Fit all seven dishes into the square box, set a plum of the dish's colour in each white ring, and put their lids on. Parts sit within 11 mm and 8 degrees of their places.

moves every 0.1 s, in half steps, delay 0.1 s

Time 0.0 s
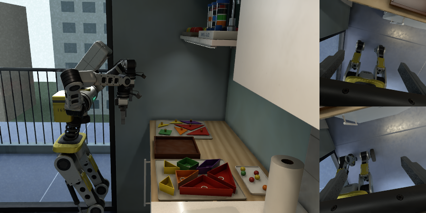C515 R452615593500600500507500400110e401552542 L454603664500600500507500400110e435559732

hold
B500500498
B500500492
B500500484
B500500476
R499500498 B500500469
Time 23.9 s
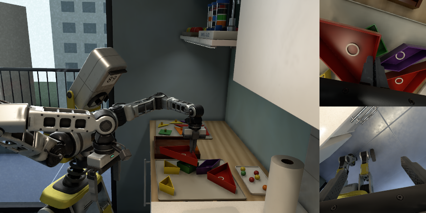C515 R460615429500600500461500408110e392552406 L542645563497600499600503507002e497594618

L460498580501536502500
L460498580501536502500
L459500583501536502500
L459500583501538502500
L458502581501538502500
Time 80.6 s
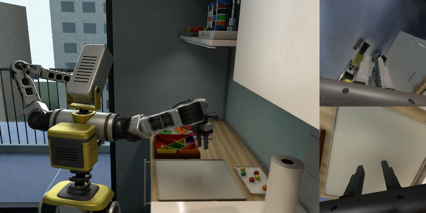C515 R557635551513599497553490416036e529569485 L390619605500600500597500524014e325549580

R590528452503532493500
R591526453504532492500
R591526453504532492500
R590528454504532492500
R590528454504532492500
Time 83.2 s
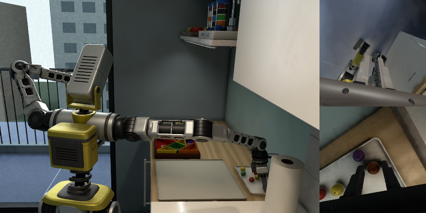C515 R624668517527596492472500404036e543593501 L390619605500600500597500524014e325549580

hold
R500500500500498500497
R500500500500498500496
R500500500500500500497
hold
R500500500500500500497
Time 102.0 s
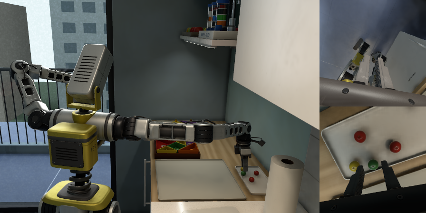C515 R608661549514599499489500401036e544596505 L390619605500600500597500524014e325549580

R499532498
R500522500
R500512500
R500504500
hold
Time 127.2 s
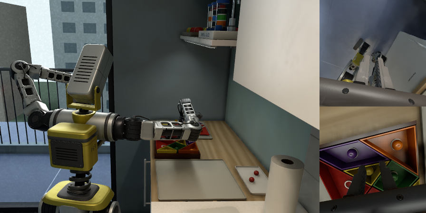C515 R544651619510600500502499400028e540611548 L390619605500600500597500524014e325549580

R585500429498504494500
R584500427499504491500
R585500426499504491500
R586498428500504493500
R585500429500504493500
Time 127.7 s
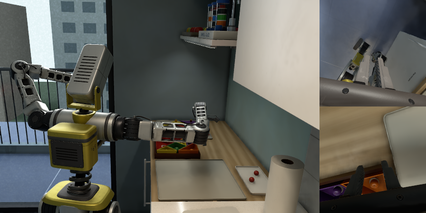C515 R567651599517599499499499400036e545607529 L390619605500600500597500524014e325549580

R585500429500504493500
R585500429500504493500
R585500429499504491500
R584500427499504491500
R584500427500504493500
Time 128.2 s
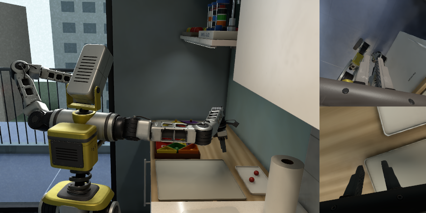C515 R591651579523597498495499400036e546602516 L390619605500600500597500524014e325549580

R585502429500504493500
R585506429499504491500
R583512430499504491500
R580518432500504493500
R568524443500502493500
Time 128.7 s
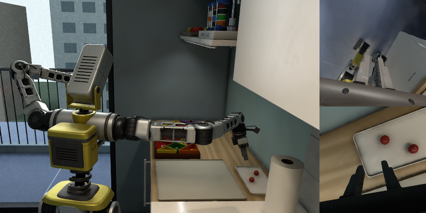C515 R614652560530595497491499400036e546600512 L390619605500600500597500524014e325549580

R552524458
R527514479499502496500
R508504494
hold
hold
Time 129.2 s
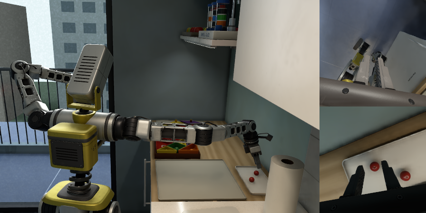C515 R626657550534594496489500401036e546602514 L390619605500600500597500524014e325549580

R498516501
R497532499
R499540498
R500538500
R500532500
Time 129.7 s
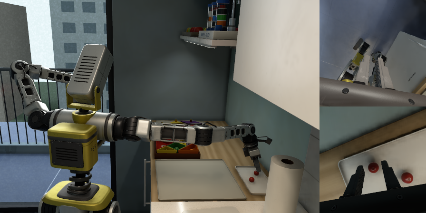C515 R626662550534594496489500401036e546603514 L390619605500600500597500524014e325549580

R499524498
R500512500
hold
hold
R500498500501500502497
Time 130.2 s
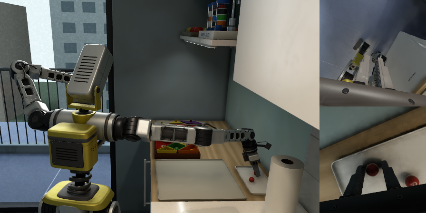C515 R626668550534594496489500401036e546604515 L390619605500600500597500524014e325549580

R500500500501500502496
hold
R500500500499500498497
hold
R500500500500500500497
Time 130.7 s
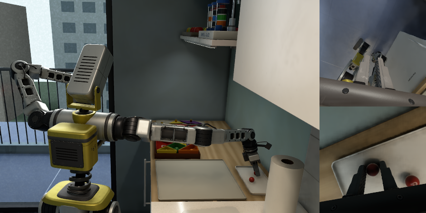C515 R626667550534594496489500401029e546604515 L390619605500600500597500524014e325549580

R500500500
R500500500500500500497
hold
hold
hold
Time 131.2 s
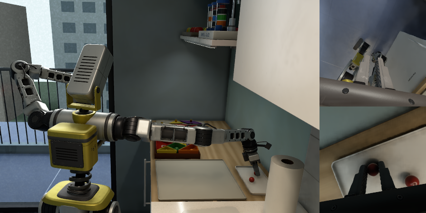C515 R626667550534594496489500401024e546604515 L390619605500600500597500524014e325549580

hold
R500484500
R500466500
R500450500
R495442503
R476438521
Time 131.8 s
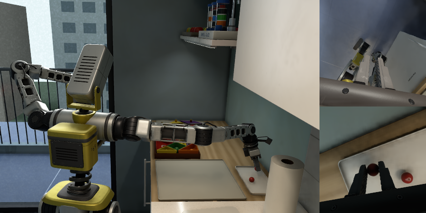C515 R626659550534594496489500401024e546602514 L390619605500600500597500524014e325549580

R454440543
R436460559
R425484572
R420496575
R420500575501502502500
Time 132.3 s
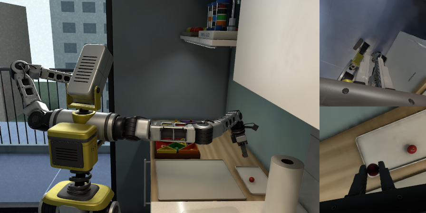C515 R610648564534594496489500401024e545599510 L390619605500600500597500524014e325549580

R420502575
R420502575
R419500576500500500500
R419500576e504516545
R420500575
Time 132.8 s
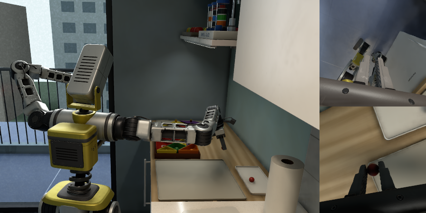C515 R588648585534594496488500401024e546603517 L390619605500600500597500524014e325549580

R420500575
R419502573500502500500
R420500575
R420500575
R420500575
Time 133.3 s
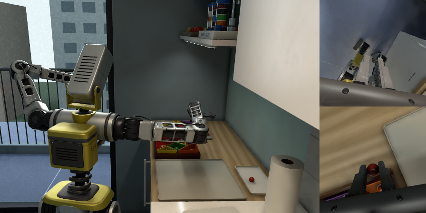C515 R565648605534594496487500401024e545608534 L390619605500600500597500524014e325549580

R420500575
R420502575
R420502575
R419506573501502502500e458498578
R419510573e455490573
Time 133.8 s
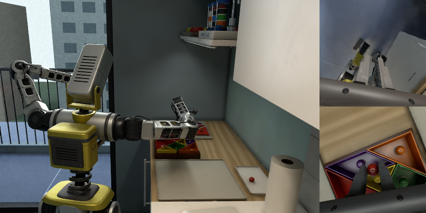C515 R543649626534594496487500401024e536612556 L390619605500600500597500524014e325549580

R422514571
R435516561
R452518547
R475512524
R493504507
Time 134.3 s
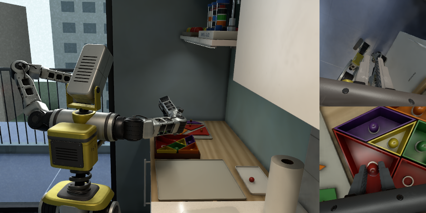C515 R526653641534594496486500401024e523611573 L390619605500600500597500524014e325549580

R500500500500500500500
hold
R500502500
R504512502
R505526504499502498500
R502540503
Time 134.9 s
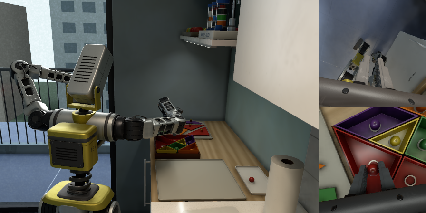C515 R526654642534594495486500401024e522612574 L390619605500600500597500524014e325549580

R500548500
R502540499
R502526499
R500512500
R500506500500500500507
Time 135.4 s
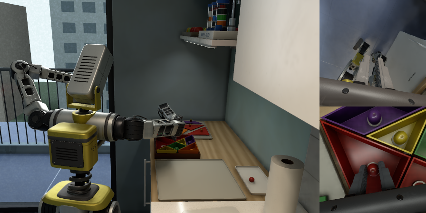C515 R526664642534594495485500401024e521616574 L390619605500600500597500524014e325549580

hold
hold
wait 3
R500484500
R500466500
R500448500
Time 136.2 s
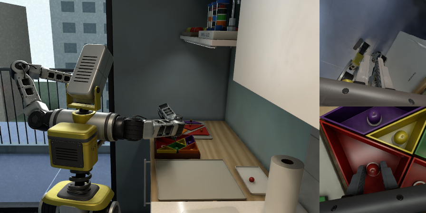C515 R526663642534594495485500401031e521616574 L390619605500600500597500524014e325549580

R504440495
R525452466499502503500
R552468437502502506500
R568486418502502506500e569488416
R569496413502502506505
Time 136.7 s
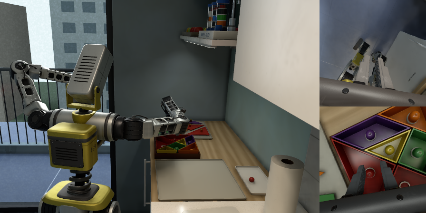C515 R532651635532594495484500401031e528611568 L390619605500600500597500524014e325549580

R568500414502504506500
R568502414500504507500
R569502413500504507500
R569500413502502506500
R568500414502502506500
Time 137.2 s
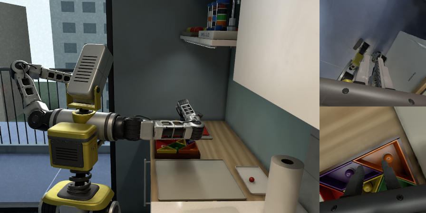C515 R551650611527596496481501402036e543608542 L390619605500600500597500524014e325549580

R568500414500504507500
R569500416500504507500
R569502413502504506500
R569500413502504506500
R568500414502502506500
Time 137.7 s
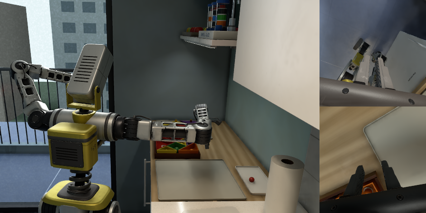C515 R570651588521598497479501402036e546602519 L390619605500600500597500524014e325549580

R568500414500502507500
R569500413500504507500
R569502416502504506500
R569502416502504506500
R568502414502502506500
